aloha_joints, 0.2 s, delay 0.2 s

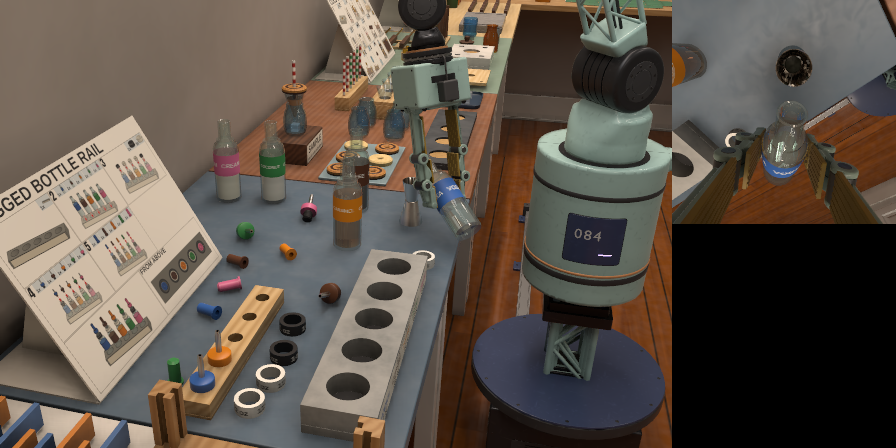R joints 49 21 136 33 30 -125, 418 -312 103, 19 20 -96, -71 71 1, 53. Torso joints 21. Base. Camera 1703 -175 665, -87 -23 -44, -26 97 0
[0.864, 0.359, 2.371, 0.584, 0.517, -2.175, 0.30, 0.021, 0.000, 0.000, 0.000]

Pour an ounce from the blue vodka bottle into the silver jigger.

[1.031, 0.438, 2.373, 0.887, 0.679, -2.614, 0.23, 0.021, 0.000, 0.000, 0.000]
